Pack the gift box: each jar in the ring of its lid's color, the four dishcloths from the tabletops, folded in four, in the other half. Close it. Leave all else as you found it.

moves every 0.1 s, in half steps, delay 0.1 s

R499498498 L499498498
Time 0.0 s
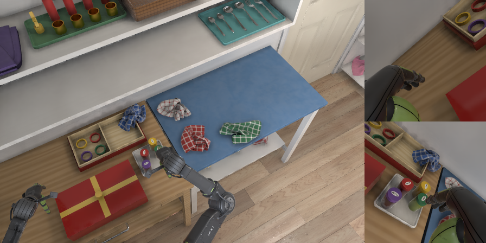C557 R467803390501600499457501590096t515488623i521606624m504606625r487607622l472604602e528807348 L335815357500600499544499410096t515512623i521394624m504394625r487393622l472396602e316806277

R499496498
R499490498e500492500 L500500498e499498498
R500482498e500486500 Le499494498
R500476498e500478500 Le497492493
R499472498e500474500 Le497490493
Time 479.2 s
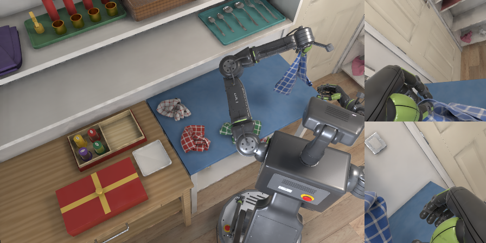C557 R661800483410531531532500595034t515522625i521572625m504571625r488572621l472574609e729782377 L625745496504600507451508413000t517452623i521437625m503452626r488449621l472447610e541729463

hold
hold
hold
hold
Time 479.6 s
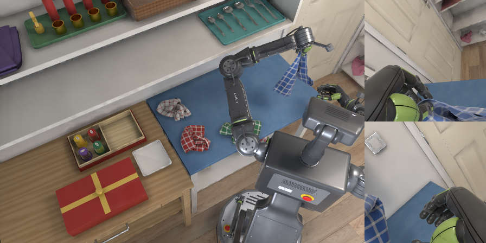C557 R661800483410531531532500595034t515522625i521572625m504571625r488572621l472574609e729782377 L625745496504600507451508413000t517452623i521437625m503452626r488449621l472447610e541729463

hold
hold
hold
hold
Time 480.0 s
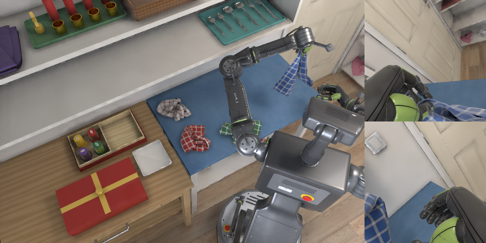C557 R661800483410531531532500595034t515522625i521572625m504571625r488572621l472574609e729782377 L625745496504600507451508413000t517452623i521437625m503452626r488449621l472447610e541729463

hold
hold
hold
hold
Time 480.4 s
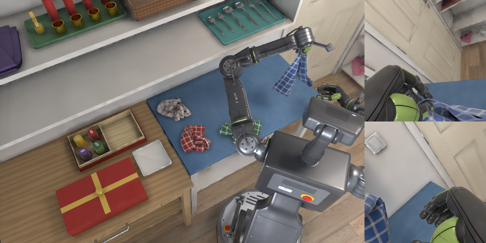C557 R661800483410531531532500595034t515522625i521572625m504571625r488572621l472574609e729782377 L625745496504600507451508413000t517452623i521437625m503452626r488449621l472447610e541729463

hold
hold
hold
hold
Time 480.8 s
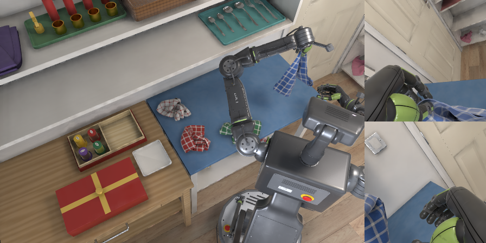C557 R661800483410531531532500595034t515522625i521572625m504571625r488572621l472574609e729782377 L625745496504600507451508413000t517452623i521437625m503452626r488449621l472447610e541729463

hold
hold
hold
R498488491501504502500t500506500i500495500m500496500r500496500l500495500
R493480484501508502500
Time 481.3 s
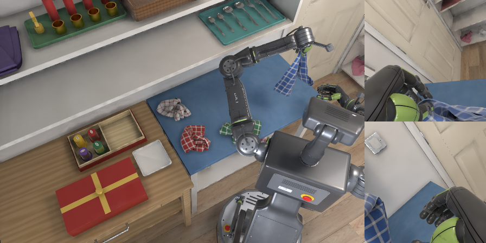C557 R661800483410531531532500595034t515522625i521572625m504571625r488572621l472574609e729782377 L625745496504600507451508413000t517452623i521437625m503452626r488449621l472447610e541729463

R491470477503512505500i500495500m500495500r500496500l500495500
R490462473503518507500t500503499i500499500m500499500r500497500
R492456472504522507500t500507498i500497499m500498499
R490452471504524507500t500501500i500499500m500500501
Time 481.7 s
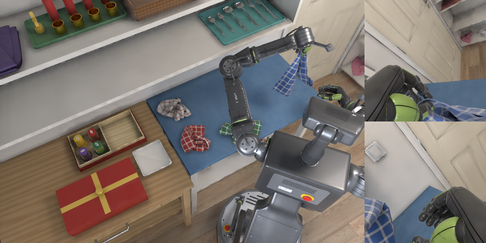C557 R659795479412528539540500592023t515528624i521566625m504566625r488567621l472569609e729788372 L624745496504600507451508413000t517452623i521437625m503452626r488449621l472447610e541729463

R487454475506524510500t500504499i500497499m500499500
R480454481506524510500t500506498i500496499m500498499
R474456488506522510500t500497501i500500501m500499500
R468460495506518508500i500502501
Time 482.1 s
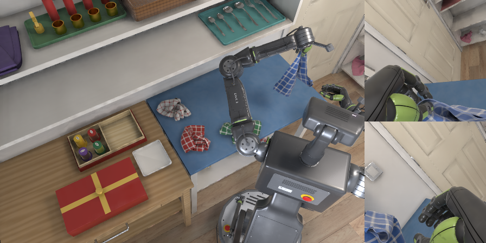C557 R657785475419521555556500583016t515533623i521563624m504566625r488566621l472568609e724801370 L625745496504600507451508413000t517452623i521437625m503452626r488449621l472447610e541729463

R467470501504516507500
R473478502505512505500e473520535
R484486500503506503500e485508521
R492492498
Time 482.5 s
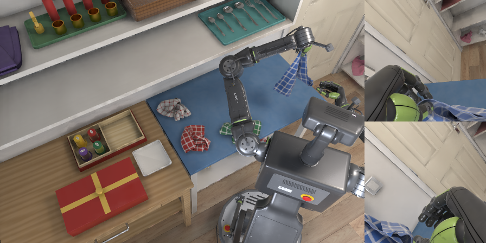C557 R652779475425515564565501576022t515529625i521565625m504565625r488566621l472568609e718808377 L624745496504600507451508413000t517452623i521437625m503452626r488449621l472447610e541729463

hold
R499498498500500500500
hold
hold
R494498507
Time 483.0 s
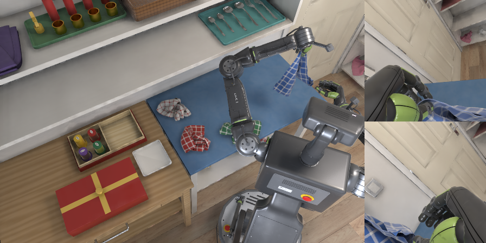C557 R651777475426514566567500575022t515529625i521565625m504565625r488566621l472568609e717808379 L625745496504600507451508413000t517452623i521437625m503452626r488449621l472447610e541729463

R489498514
R488498516
R488496516
R488496516
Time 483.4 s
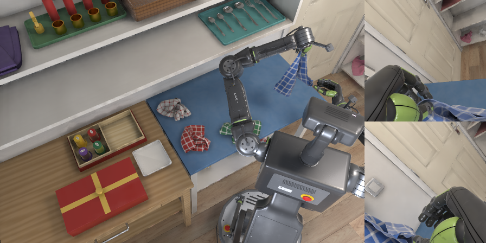C557 R649778477426514566566500575022t515529625i521565625m504565625r488566621l472568609e715809382 L624745496504600507451508413000t517452623i521437625m503452626r488449621l472447610e541729463

R488496516
R488498518
R488498516
R489498514
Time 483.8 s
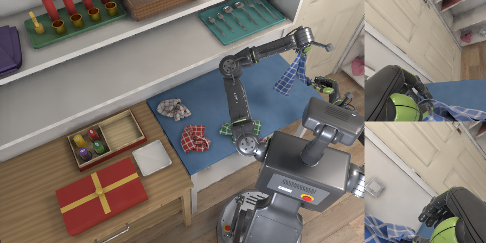C557 R647777481426514566566500575022t515529625i521565625m504565625r488566621l472568609e712809386 L624745496504600507451508413000t517452623i521437625m503452626r488449621l472447610e541729463

R491498512
R494498507
hold
hold
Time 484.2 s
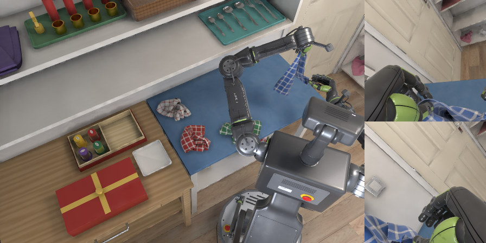C557 R645777485426514566566500575022t515529625i521565625m504565625r488566621l472568609e710810389 L624745496504600507451508413000t517452623i521437625m503452626r488449621l472447610e541729463

hold
hold
hold
R502498499
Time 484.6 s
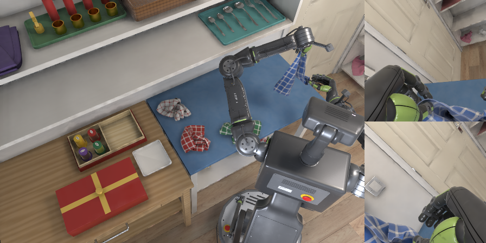C557 R645777485426514566566500575022t515529625i521565625m504565625r488566621l472568609e710810389 L624745496504600507451508413000t517452623i521437625m503452626r488449621l472447610e541729463

hold
hold
hold
R499496496t500506500i500495500m500495500r500496500l500495500
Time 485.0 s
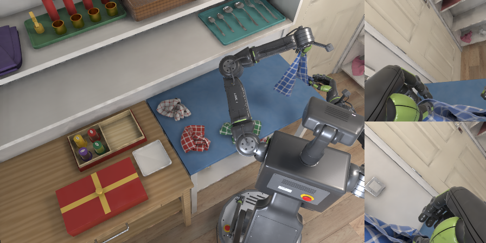C557 R645777485426514566566500575022t515529625i521565625m504565625r488566621l472568609e710810389 L624745496504600507451508413000t517452623i521437625m503452626r488449621l472447610e541729463

R497496495
R497498493t500506500i500495500m500495500r500496500l500494500
R497498493t500505500i500494500m500494500r500496500l501494500
R497498495t500505500i500495500m500495500r500496500l501494500
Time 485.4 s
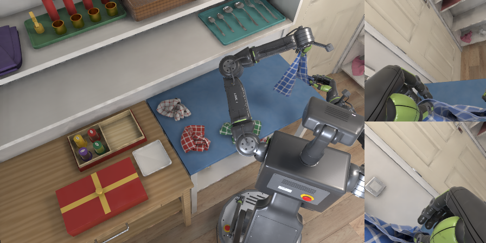C557 R645777484426514566566500575012t515534625i521561625m504561625r488562621l472563609e710810388 L624745496504600507451508413000t517452623i521437625m503452626r488449621l472447610e541729463

R497498495t500505500i500494500m500494500r500496500l500494500
R497498495t500505500i500494500m500494500r500496500l500495500
R497496495t500505500i500494500m500494500r500496500l500495500
R497496495t500507500i500493499m500494500r500495500l500494500
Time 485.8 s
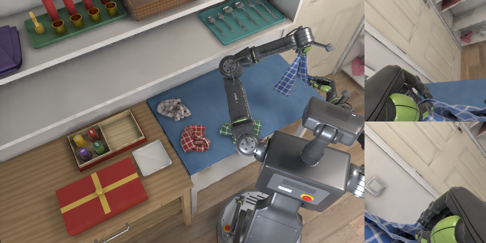C557 R644777484426514566566500575000t515539625i521555626m504554626r488557621l472556609e710810388 L624745496504600507451508413000t517452623i521437625m503452626r488449621l472447610e541729463

R497498495t500508499i500493498m500494499r500495500l500494500
Rt500507498i500495498m500498499r500492500
Rt501513496i499491497m500495498
Rt502517494i499489496m501494497
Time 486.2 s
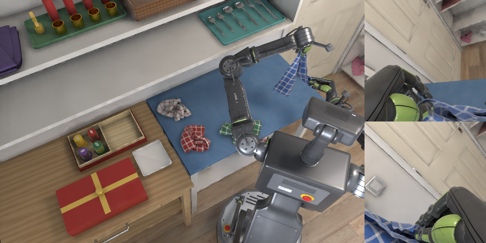C557 R644777483426514566566500575000t514539626i522552626m504550627r488551622l472550610e710810388 L624745496504600507451508413000t517452623i521437625m503452626r488449621l472447610e541729463

hold
hold
Rt502517495
hold
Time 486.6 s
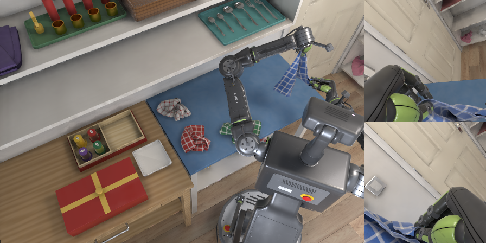C557 R644777483426514566566500575000t514540626i523550626m504550626r488547621l472549609e710810388 L624745496504600507451508413000t517452623i521437625m503452626r488449621l472447610e541729463

R504500499500498500500
R514506501499494498500t502516495e522484487
R524512503499492498500e529478480
R528514504499490498500
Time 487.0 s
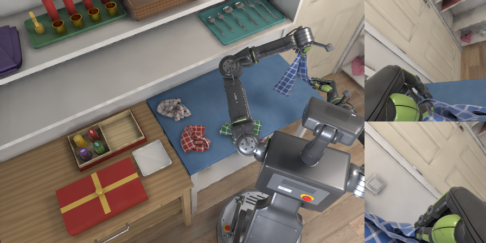C557 R646778484424515564564500577000t514540626i523550626m504550626r488547621l472549609e712809387 L624745496504600507451508413000t517452623i521437625m503452626r488449621l472447610e541729463

R523518505499488498500
R517522506497488495500
R511524507497488495500
R503526507497488495500
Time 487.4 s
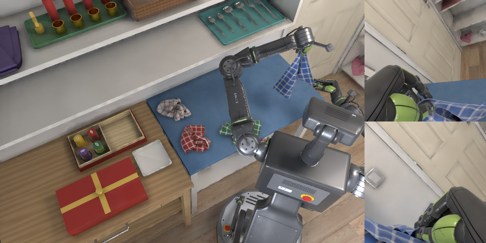C557 R650783485420518557558500582000t514541626i523550626m504550627r488547621l472549609e717805383 L625745496504600507451508413000t517452623i521437625m503452626r488449621l472447610e541729463

R496528507497490495500m500493497
R494528507497490493500t502516495
R494526507497490493500
R495524505497492495500t502517495
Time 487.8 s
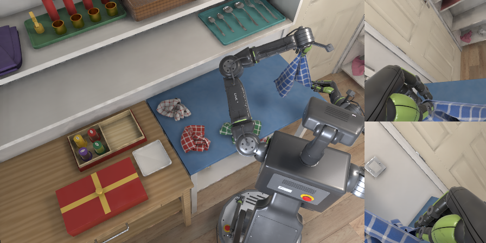C557 R650788486416521550552500586000t514540626i523550626m504550627r488547621l472549609e719802382 L625746496504600507451508413000t518452623i521437625m503452625r488449621l472447610e541729463

R498516501497496497500
hold
hold
hold
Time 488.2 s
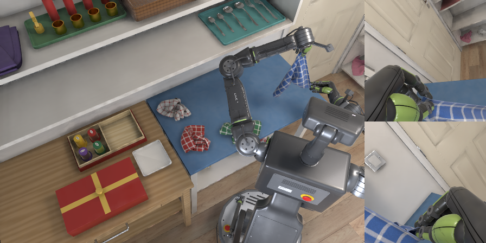C557 R649792487415524547548500588000t515541626i523551626m504550627r488547621l472549609e720801383 L625746496504600507451508413000t518452623i521437625m504454625r488449621l472447610e541729463

hold
hold
hold
hold
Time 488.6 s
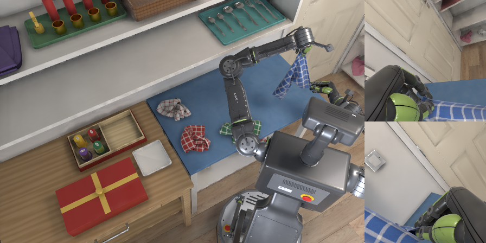C557 R649792487415524547548500588000t515541626i523551626m504550627r488547621l472549609e720800383 L625746496504600507451508413000t518452623i521437625m504454625r488449621l472447610e541729463

hold
hold
hold
hold
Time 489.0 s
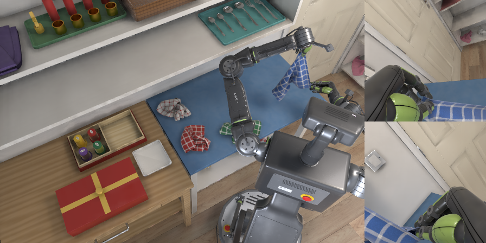C557 R649792487415524547548500588000t515541626i523551626m504550627r488547621l472549609e720800383 L625746496504600507451508413000t518452623i521437625m504454625r488449621l472447610e541729463

hold
hold
hold
hold
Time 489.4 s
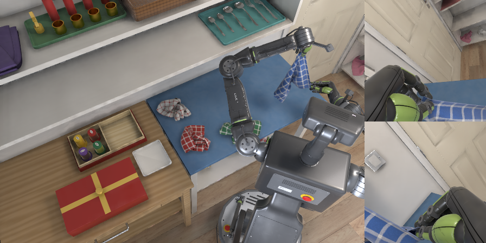C557 R649792487415524547548500588000t515541626i523551626m504550627r488547621l472549609e720800383 L625746496504600507451508413000t518452623i521437625m504454625r488449621l472447610e541729463

hold
hold
hold
hold
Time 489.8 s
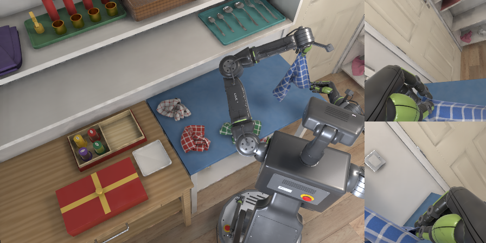C557 R649792487415524547548500588000t515541626i523551626m504550627r488547621l472549609e720800383 L625746496504600507451508413000t518452623i521437625m504454625r488449621l472447610e541729463

hold
hold
hold
hold
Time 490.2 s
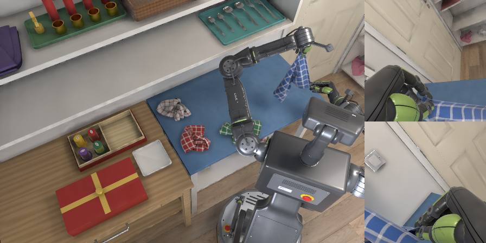C557 R649792487415524547548500588000t515541626i523551626m504550627r488547621l472549609e720800383 L625746496504600507451508413000t518452623i521437625m504454625r488449621l472447610e541729463

hold
hold
hold
hold
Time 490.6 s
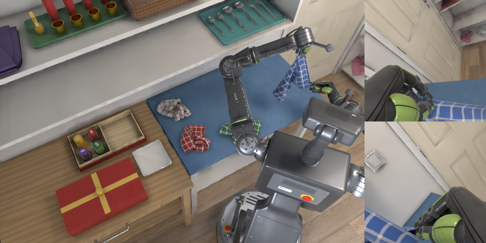C557 R649792487415524547548500588000t515541626i523551626m504550627r488547621l472549609e720800383 L625746496504600507451508413000t518452623i521437625m504454625r488449621l472447610e541729463

hold
R499502498t501515495i497491497m501495497r500501500l500501500
R499500498t501506497i498499499m500502498r499507501l500506500
R499498498t501491499i499512501m500513499r499516501l498515501
R499496498t501484498i499517500m500517499r500519501l500520500
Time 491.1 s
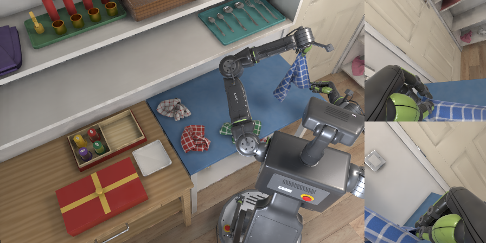C557 R649791487415524547548500588000t514541626i522551626m504550626r488548622l472550609e720800383 L625746496504600507451508413000t518452623i521437625m504454625r488449621l472447610e541729463

R499496498t500483499i499519499m500514500r501513500l500515500
R498494500i500512498m500510500r501509499
R498494500t500495500i500504499r500505499l501504499
Rt500499500
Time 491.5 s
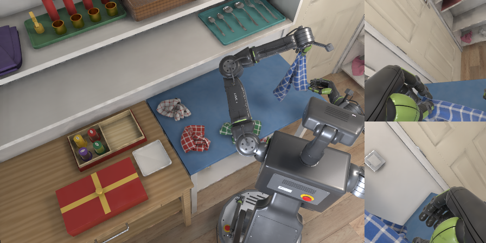C557 R649791488415524547548500587026t515526624i521568626m504566625r488566622l472569610e720800383 L624745496504600508451509413000t518451622i521437625m504454625r488449621l472447610e541729463

Rt500501500
Rl500501500
hold
hold
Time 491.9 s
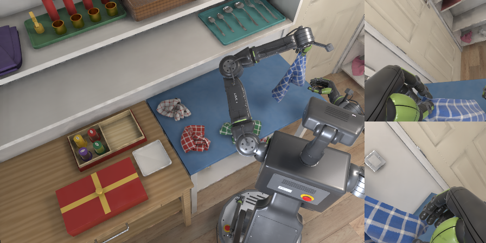C557 R649791488415524547548500587031t515524624i521569625m504570625r488570621l473571609e720800384 L624745496504600507451508413000t518451622i521437625m504454625r488449621l472447610e541729463

R512496493
R524494487
R533496483
R533502481502498500500
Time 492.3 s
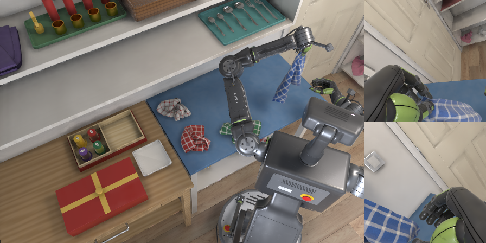C557 R651791487415524547549500587030t515524624i521569625m504570625r488570621l472572609e721799382 L624745496504600507451508413000t518451622i521437625m504454625r488449621l472447610e541729463

R528514484502494500500e521476472
R521528488500490500500e519470480
R516532491500490500500e515472487
R512534493500492500500
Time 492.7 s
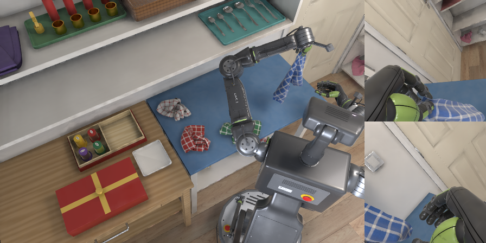C557 R657794483413524544545500589030t515524624i521569625m504570625r488570621l472572609e726794376 L625745496504600507451508413000t518451622i521437625m504454625r488449621l472447610e541729463

R508528494500494498500
R505520495500494498500
hold
hold
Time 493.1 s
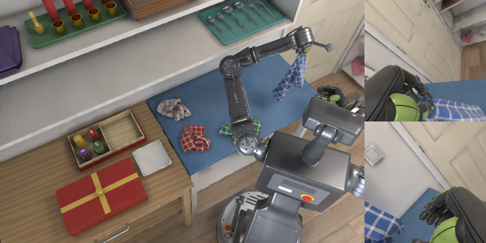C557 R660800482411524539540499592030t515524624i521569625m504570625r488570621l472572609e728790374 L625745496504600507451508413000t518451622i521437625m504454625r488449621l472447610e541729463

hold
hold
hold
R496498499
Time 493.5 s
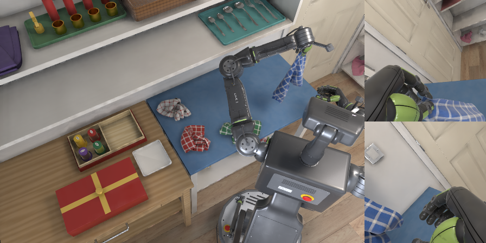C557 R660800482411524539540499592030t515524624i521569625m504570625r488570621l472572609e728789374 L625745496504600507451508413000t518451622i521437625m504454625r488449621l472447610e541729463

hold
hold
hold
hold
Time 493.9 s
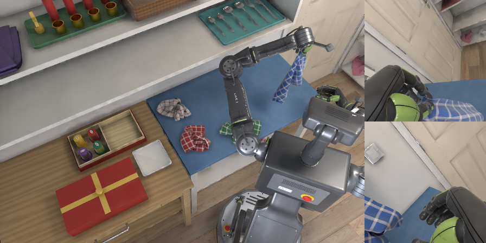C557 R660800482411524539540499592030t515524624i521569625m504570625r488570621l472572609e728790374 L625745496504600507451508413000t518451622i521437625m504454625r488449621l472447610e541729463

hold
hold
hold
hold
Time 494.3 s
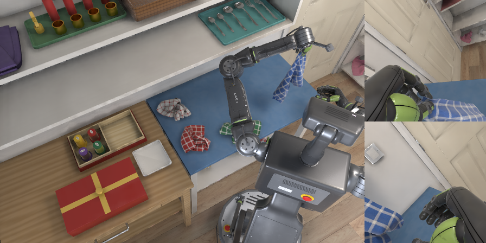C557 R660800482411524539540499592030t515524624i521569625m504570625r488570621l472572609e728790374 L625745496504600507451508413000t518451622i521437625m504454625r488449621l472447610e541729463

hold
hold
hold
hold
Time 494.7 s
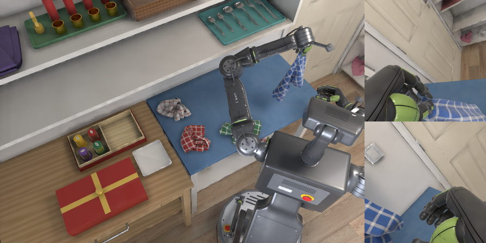C557 R660800482411524539540499592030t515524624i521569625m504570625r488570621l472572609e728790374 L625745496504600507451508413000t518451622i521437625m504454625r488449621l472447610e541729463

hold
hold
hold
hold
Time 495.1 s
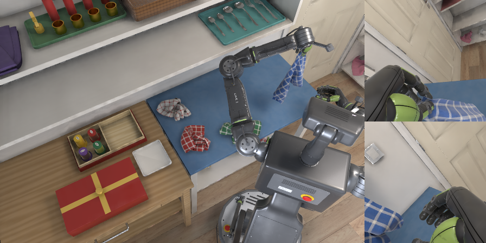C557 R660800482411524539540499592030t515524624i521569625m504570625r488570621l472572609e728790374 L625745496504600507451508413000t518451622i521437625m504454625r488449621l472447610e541729463

hold
hold
hold
hold
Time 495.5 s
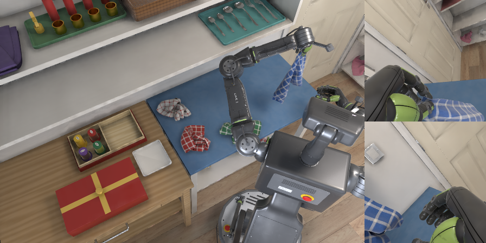C557 R660800482411524539540499592030t515524624i521569625m504570625r488570621l472572609e728790374 L625745496504600507451508413000t518451622i521437625m504454625r488449621l472447610e541729463

hold
hold
hold
hold
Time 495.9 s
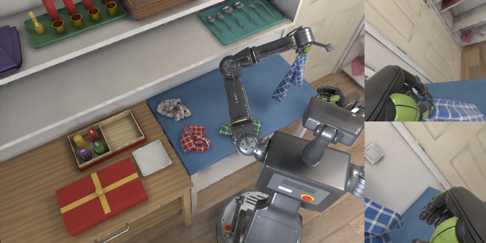C557 R660800482411524539540499592030t515524624i521569625m504570625r488570621l472572609e728790374 L625745496504600507451508413000t518451622i521437625m504454625r488449621l472447610e541729463

hold
hold
hold
hold
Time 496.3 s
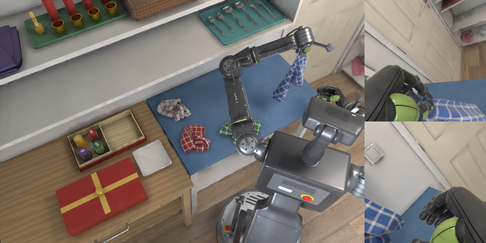C557 R660800482411524539540499592030t515524624i521569625m504570625r488570621l472572609e728790374 L625745496504600507451508413000t518451622i521437625m504454625r488449621l472447610e541729463

hold
hold
hold
hold
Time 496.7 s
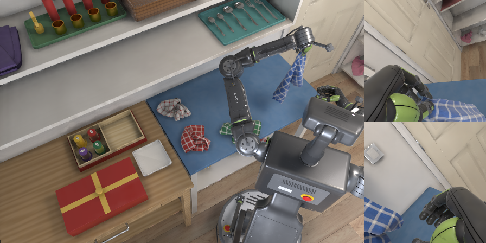C557 R660800482411524539540499592030t515524624i521569625m504570625r488570621l472572609e728790374 L625745496504600507451508413000t518451622i521437625m504454625r488449621l472447610e541729463

hold
hold
hold
hold
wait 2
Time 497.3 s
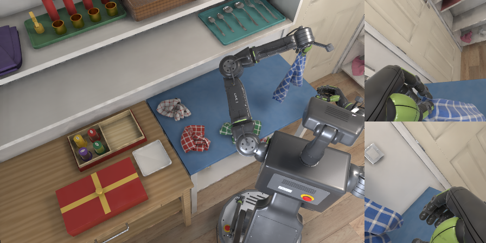C557 R660800482411524539540499592030t515524624i521569625m504570625r488570621l472572609e728790374 L625745496504600507451508413000t518451622i521437625m504454625r488449621l472447610e541729463

hold
hold
hold
hold
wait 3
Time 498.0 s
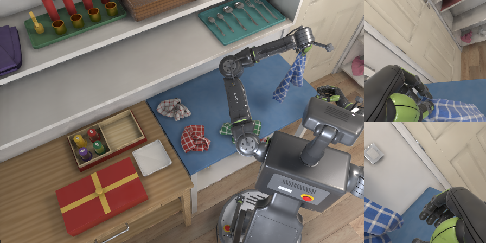C557 R660800482411524539540499592030t515524624i521569625m504570625r488570621l472572609e728790374 L625745496504600507451508413000t518451622i521437625m504454625r488449621l472447610e541729463

hold
hold
hold
hold
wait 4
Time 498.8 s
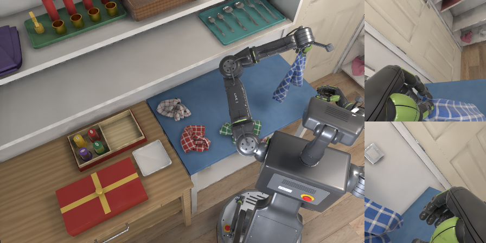C557 R660800482411524539540499592030t515524624i521569625m504570625r488570621l472572609e728790374 L625745496504600507451508413000t518451622i521437625m504454625r488449621l472447610e541729463

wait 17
L499498496500506500500
L499498496500514500500
L499498494500522500500
L499498494500528500500
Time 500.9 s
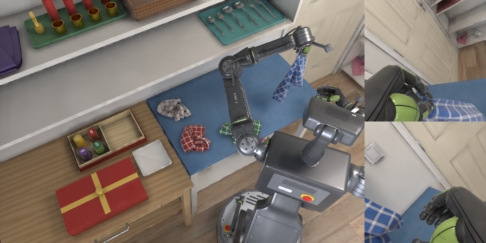C557 R660800482411524539540499592030t515524624i521569625m504570625r488570621l472572609e728790374 L625745496504600507445508417000t518451622i521437625m504454625r488449621l472447610e540730463

L499498494500532500500
L499498494500532500500
L500498492500534500500
L500498492498534500500
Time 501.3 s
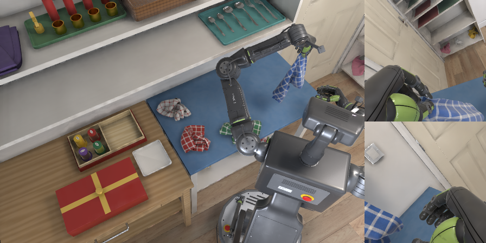C557 R660800482411524539540499592030t515524624i521569625m504570625r488570621l472572609e728790374 L625745495505600506427508432000t518451622i521437625m504454625r488449621l472447610e538733464

L500496492498534500500
L500498492500534500500
L500498492500534500500
L499498494500532502500
